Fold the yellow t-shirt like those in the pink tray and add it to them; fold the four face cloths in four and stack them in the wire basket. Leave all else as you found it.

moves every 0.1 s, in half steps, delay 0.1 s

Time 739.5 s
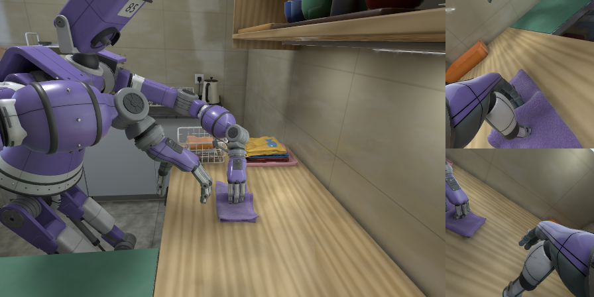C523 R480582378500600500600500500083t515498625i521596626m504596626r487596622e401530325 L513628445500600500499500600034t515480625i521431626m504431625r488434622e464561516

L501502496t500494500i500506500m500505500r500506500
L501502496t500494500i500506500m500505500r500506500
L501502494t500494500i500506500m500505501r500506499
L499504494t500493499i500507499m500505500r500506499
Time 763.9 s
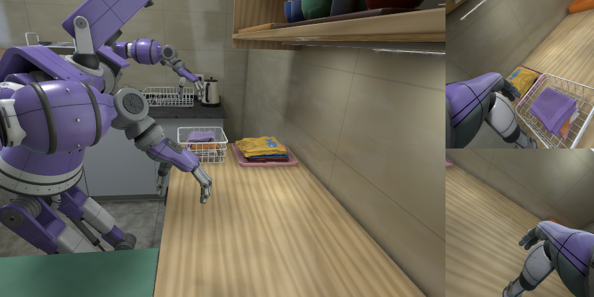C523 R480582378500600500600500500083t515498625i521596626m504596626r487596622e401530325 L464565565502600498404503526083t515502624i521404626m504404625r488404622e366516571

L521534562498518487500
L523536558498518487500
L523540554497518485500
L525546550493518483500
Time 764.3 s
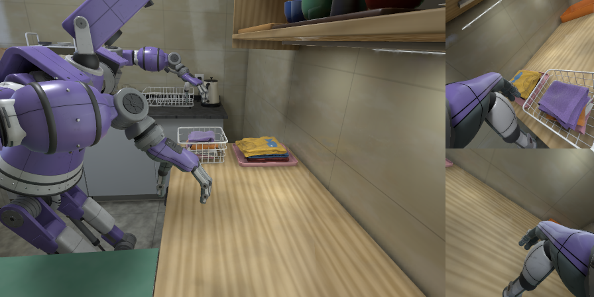C523 R480582378500600500600500500083t515498625i521596626m504596626r487596622e401530325 L469573578512599494409513539083t515502624i521404626m504404625r488404622e371524574

L525550546492516485500
L525556541494514485500
L526560537494514485500
L526558532493514487500
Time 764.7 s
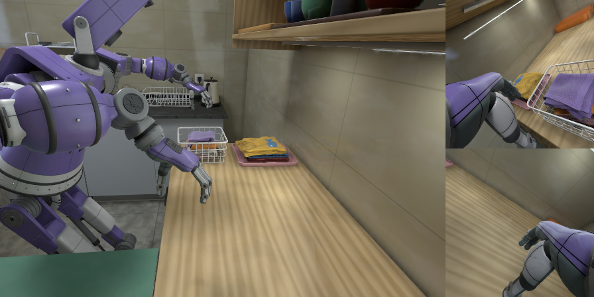C523 R480582378500600500600500500083t515498625i521596626m504596626r487596622e401530325 L475584587522597486416526548083t515502624i521404626m504404625r488404622e379531576

L522554526495512488500
L520550522494510490500
L513534514497506494500
L508520507499504497500
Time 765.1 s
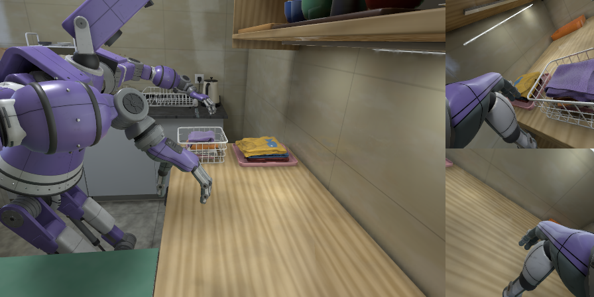C523 R480582378500600500600500500083t515498625i521596626m504596626r487596622e401530325 L480595592528594479423535553083t515502624i521404626m504404625r488404622e391537577

L504510502501502498500
L505508503501502498500
L508508502501502498500
L506510501498502499500
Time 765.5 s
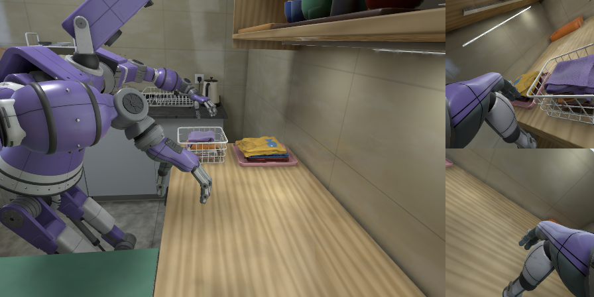C523 R480582378500600500600500500083t515498625i521596626m504596626r487596622e401530325 L481597593529593479424536555083t515502624i521404626m504404625r488404622e395538577

L503514504496502498500e514516499
L503518506497502496500e515528497
L503522506497502496500e514532496
L502516505499502497500
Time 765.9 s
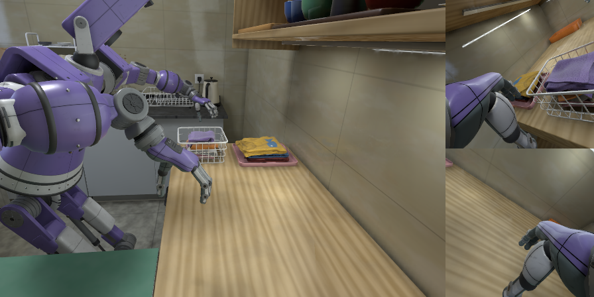C523 R480582378500600500600500500083t515498625i521596626m504596626r487596622e401530325 L482600593530592477426538555083t515502624i521404626m504404625r488404622e398541577

hold
hold
hold
L498510499500498500500
L496520498498496499500
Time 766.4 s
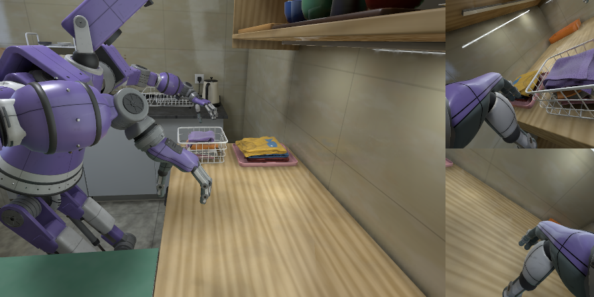C523 R480582378500600500600500500083t515498625i521596626m504596626r487596622e401530325 L482601594531592477427539556083t515502624i521404626m504404625r488404622e399544577

L495530497498496499500
L493536496498496499500
L493540496500494500500
L491538495501494498500
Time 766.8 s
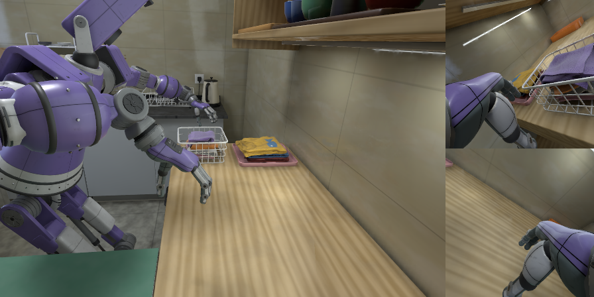C523 R480582378500600500600500500083t515498625i521596626m504596626r487596622e401530325 L481607593532592477425540553083t515502624i521404626m504404625r488404622e398546576

L493532496499494497500
L494524499
L498514499
hold
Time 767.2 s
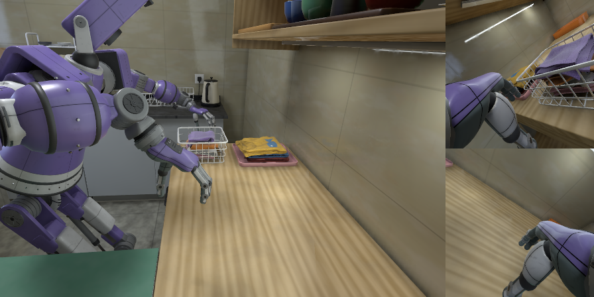C523 R480582378500600500600500500083t515498625i521596626m504596626r487596622e401530325 L480614593534591477424541550083t515502624i521404626m504404625r488404622e396551576

hold
hold
L497490501502498501500
L497480501503496504500
